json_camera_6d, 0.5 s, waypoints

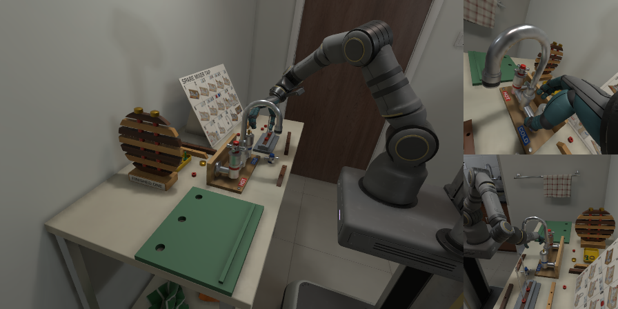R 107 -98 875, -9 99 8, -95 -6 -30, 50, tips 13 8 104, 20 71 106, 6 71 105. Base. Camera 493, 6 -87 -49
{"arm": {"position": [0.107, -0.098, 0.875], "rotation": [0.290, 0.104, -0.951, -0.953, -0.060, -0.297], "gripper": 0.050, "thumb": [0.013, 0.008, 0.104], "index": [0.020, 0.071, 0.106], "middle": [0.006, 0.071, 0.105]}, "base": [0.000, 0.000, 0.000]}

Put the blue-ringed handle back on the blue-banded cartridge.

{"arm": {"position": [0.144, -0.072, 0.910], "rotation": [0.686, 0.384, -0.617, -0.725, 0.288, -0.626], "gripper": 0.050, "thumb": [0.013, 0.008, 0.104], "index": [0.020, 0.071, 0.106], "middle": [0.006, 0.071, 0.105]}, "base": [0.000, 0.000, 0.000]}
